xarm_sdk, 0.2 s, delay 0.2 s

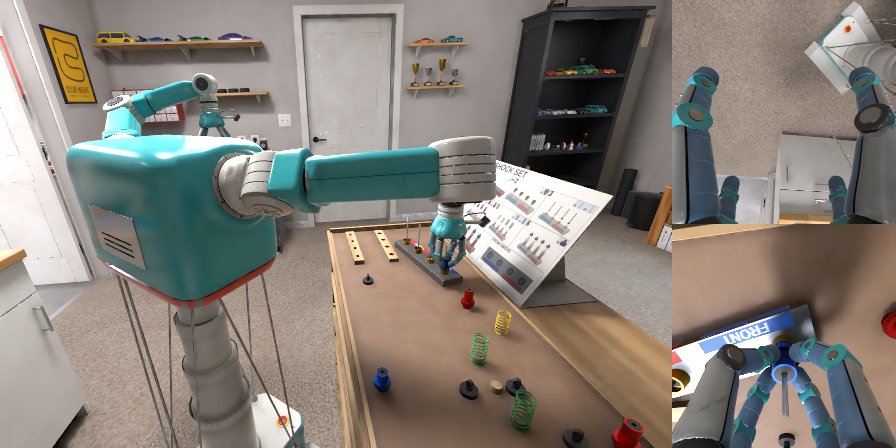R 401 -510 928, -1 0 -100, -98 22 0, 16, tips 0 -14 123, 15 0 123, 0 16 123, -16 0 123. L 368 328 1179, -1 0 -100, 0 -100 0, 126, tips 0 73 123, 73 0 123, 0 -73 123, -73 0 123. Base. Camera -344 -677 1327, 77 52 -37, 55 -83 -4
right.set_servo_cartesian([401.2, -509.5, 927.7, 179.7, -0.2, -102.5])
right.set_gripper_position(107)
right.move_thumb(0.0, -13.7, 122.7)
right.move_index(15.5, 0.0, 123.1)
right.move_middle(0.0, 15.5, 123.2)
right.move_ring(-15.6, 0.0, 122.8)
left.set_servo_cartesian([367.6, 328.3, 1178.9, 179.9, 0.7, 0.0])
left.set_gripper_position(850)
left.move_thumb(0.0, 72.7, 123.1)
left.move_index(72.8, 0.0, 123.1)
left.move_middle(0.0, -72.8, 123.1)
left.move_ring(-72.8, 0.0, 123.1)
base.move(0.0, 0.0, 0.0)

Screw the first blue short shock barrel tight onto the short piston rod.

right.set_servo_cartesian([401.0, -509.6, 927.4, 179.9, -0.2, -152.0])
right.set_gripper_position(6)
right.move_thumb(0.0, -5.7, 118.7)
right.move_index(1.5, 0.0, 115.1)
right.move_middle(0.0, 1.5, 115.1)
right.move_ring(-2.6, 0.0, 115.8)
left.set_servo_cartesian([368.0, 328.2, 1179.0, 179.9, 0.7, 0.0])
base.move(0.1, 0.0, 0.0)
